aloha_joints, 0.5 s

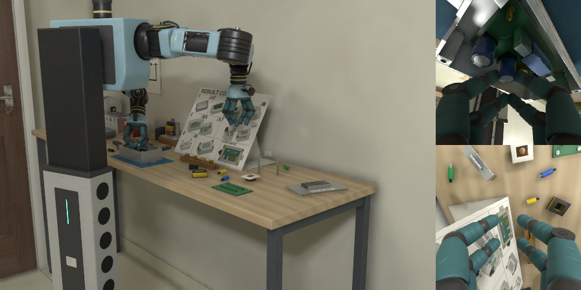R joints 100 105 -112 134 80 -83 -120, 302 -378 181, 0 0 -100, -87 49 0, 22, tips 19 -19 131, 19 19 131, -19 19 131, -19 -19 131. L joints 82 33 -123 108 -71 54 -1, 257 64 56, -49 -23 -84, 48 -88 -4, 14, tips 18 13 129, 19 -17 130, -19 -4 130, -19 5 130. Torso joints 813. Base. Camera -1197 -1167 461, 84 49 -21, 50 -86 -1
[1.426, 0.572, -2.139, 1.880, -1.232, 0.936, -0.019, 0.13, 0.018, 0.013, 0.129, 0.019, -0.017, 0.130, -0.019, -0.004, 0.130, -0.019, 0.005, 0.130, 1.739, 1.826, -1.947, 2.347, 1.391, -1.447, -2.094, 0.20, 0.019, -0.019, 0.131, 0.019, 0.019, 0.131, -0.019, 0.019, 0.131, -0.019, -0.019, 0.131, 0.813, 0.000, 0.000, 0.000]

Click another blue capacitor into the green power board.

[1.404, 0.558, -2.143, 1.854, -1.238, 0.931, -0.037, 0.00, 0.019, -0.008, 0.119, 0.019, 0.016, 0.111, -0.019, 0.029, 0.106, -0.019, -0.028, 0.106, 1.741, 1.821, -1.946, 2.344, 1.395, -1.450, -2.092, 0.19, 0.019, -0.019, 0.131, 0.019, 0.019, 0.131, -0.019, 0.020, 0.131, -0.019, -0.020, 0.131, 0.813, 0.000, 0.000, 0.000]
